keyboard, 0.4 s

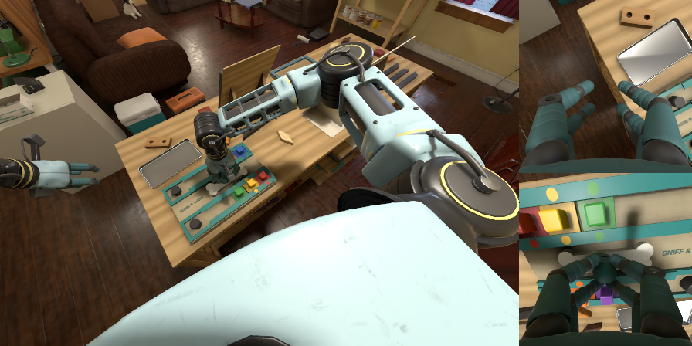R -116 529 282, 0 100 0, -84 0 -53, 9, tips 20 -12 129, 19 13 129, -19 7 129, -19 -10 128. L -493 437 225, -7 90 42, 99 0 17, 32, tips 19 24 131, 19 -23 131, -19 -24 131, -19 24 131. Base. Camera 602, 0 88 48, 100 0 0

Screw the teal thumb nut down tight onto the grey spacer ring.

R> z7 thumb 0 -3 0 index 0 3 0 middle 0 3 0 ring 0 -3 0
